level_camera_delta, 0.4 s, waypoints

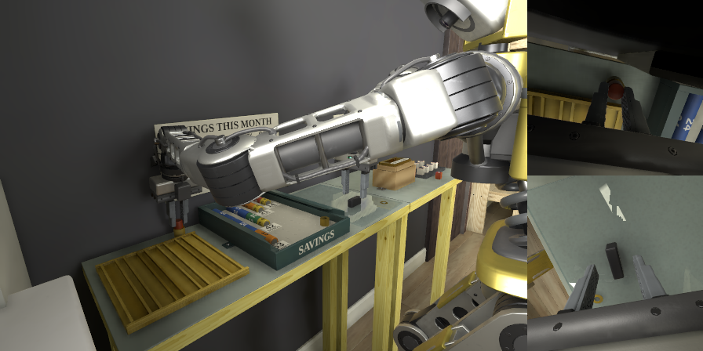R 252 278 818, 0 100 0, -65 0 76, 48. L -230 279 679, -13 98 17, 78 0 63, 19. Base. Camera 1125, -1 25 97, 100 5 0

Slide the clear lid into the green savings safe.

R500527501500499499501 L498502501501500501481 B500500500
